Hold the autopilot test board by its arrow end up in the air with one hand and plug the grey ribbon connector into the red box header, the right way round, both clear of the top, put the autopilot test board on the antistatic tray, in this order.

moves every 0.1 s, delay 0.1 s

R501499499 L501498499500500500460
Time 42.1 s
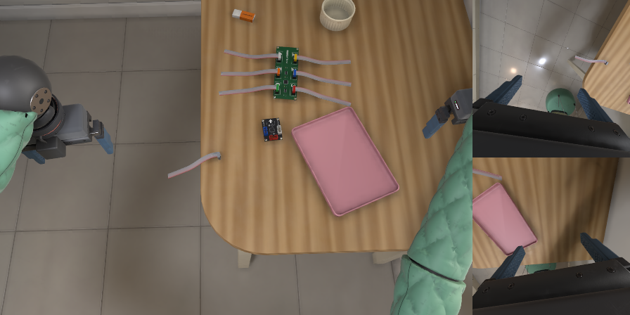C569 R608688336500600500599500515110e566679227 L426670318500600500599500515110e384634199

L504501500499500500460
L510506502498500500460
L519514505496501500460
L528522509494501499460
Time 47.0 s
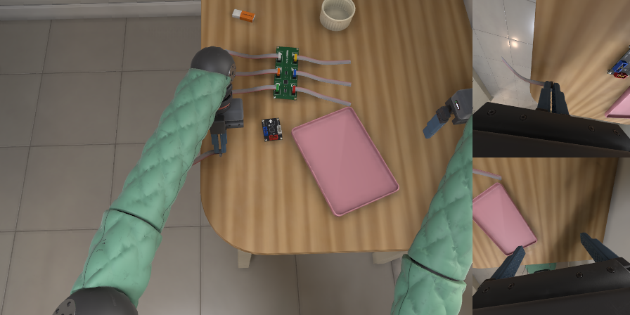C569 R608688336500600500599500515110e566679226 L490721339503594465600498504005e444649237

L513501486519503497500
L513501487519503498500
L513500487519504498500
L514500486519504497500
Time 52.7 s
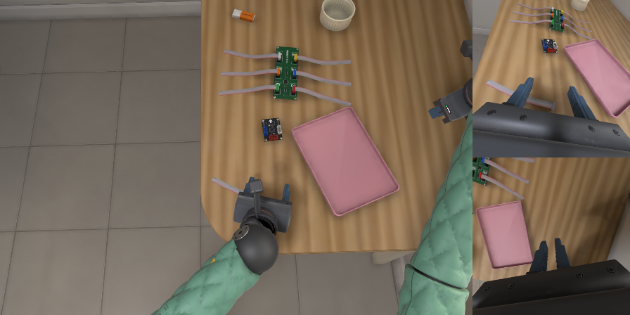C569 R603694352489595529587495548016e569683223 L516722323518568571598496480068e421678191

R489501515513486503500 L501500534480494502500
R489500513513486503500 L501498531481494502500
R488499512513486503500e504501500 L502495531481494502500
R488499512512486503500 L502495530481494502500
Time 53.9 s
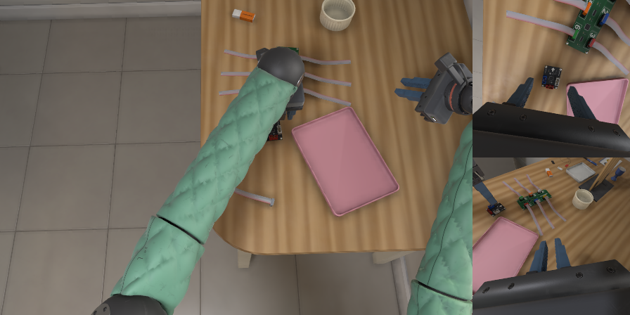C569 R586694365452568556548467581016e575689217 L520715360501600504600499509068e465649243

R488495500509490502500e505499504 L500511504
R491496499506494501500 L499510500
R495496498503497501500 L498505498
hold
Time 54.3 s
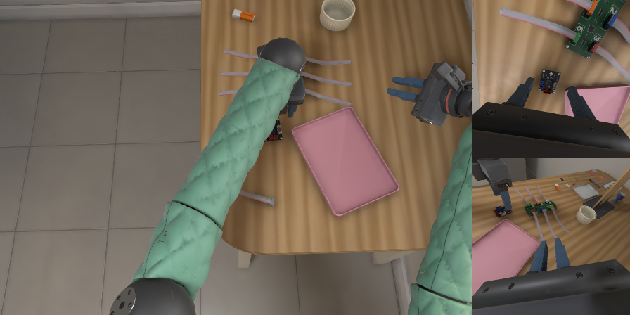C569 R582693365445562557541460582016e576689216 L520719361501600500599499510068e469648244

L499498499
hold
hold
R500498499
hold
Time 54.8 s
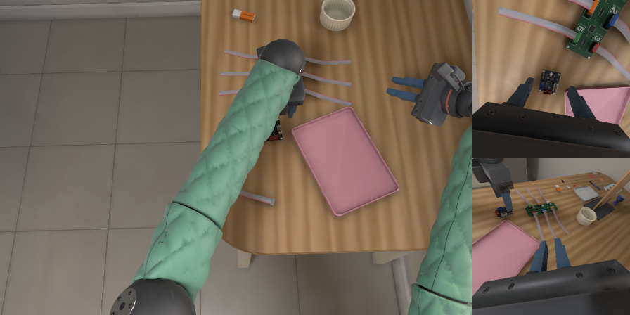C569 R582693365445561557541460582016e576689216 L520719361500600500599500510068e470648244

R499496498
hold
hold
hold
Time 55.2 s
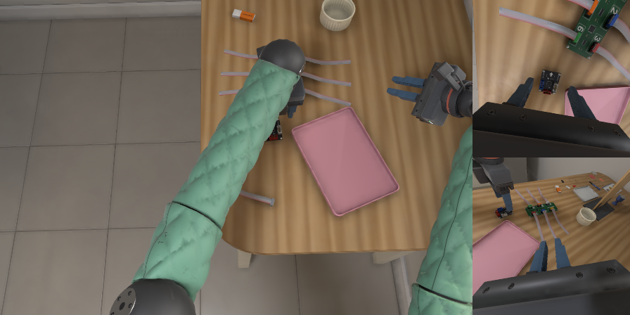C569 R582692365445561557541460582016e576689216 L520719361500600500599500510068e470648244

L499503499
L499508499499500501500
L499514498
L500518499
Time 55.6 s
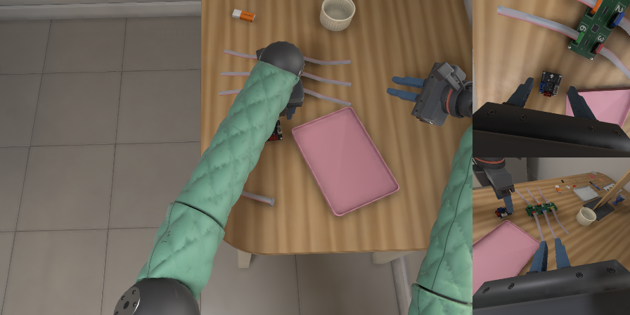C569 R582693365445561557541460582016e576689216 L520723361499600499599501510068e472648245

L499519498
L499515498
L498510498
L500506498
